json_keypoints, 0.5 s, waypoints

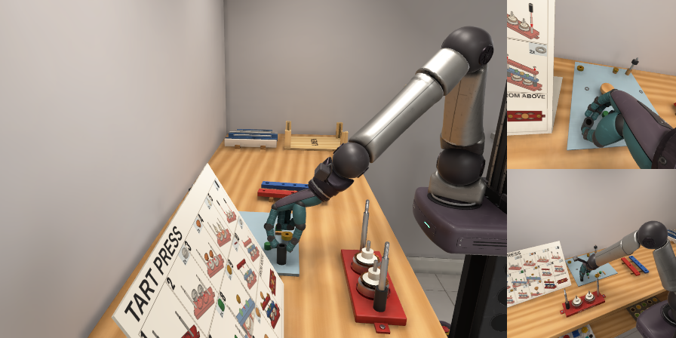R 543 298 55, 14 35 -93, 92 -39 0, 20, tips 15 29 125, 24 64 126, 6 65 125, -10 40 66, -22 39 60. Base. Camera 540 1051 488, 8 -94 -32, -100 -9 0
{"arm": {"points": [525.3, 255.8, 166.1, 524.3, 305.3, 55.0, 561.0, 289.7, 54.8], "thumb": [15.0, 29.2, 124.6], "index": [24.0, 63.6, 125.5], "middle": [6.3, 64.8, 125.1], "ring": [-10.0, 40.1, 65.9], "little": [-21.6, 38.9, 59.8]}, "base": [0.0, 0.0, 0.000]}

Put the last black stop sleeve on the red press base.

{"arm": {"points": [525.0, 255.0, 160.8, 533.2, 300.6, 49.6, 551.6, 292.7, 49.5], "thumb": [16.1, 47.0, 118.8], "index": [22.3, 53.1, 122.7], "middle": [5.5, 55.4, 122.2], "ring": [-10.0, 40.1, 62.8], "little": [-20.6, 38.9, 57.8]}, "base": [0.1, -0.3, 0.000]}
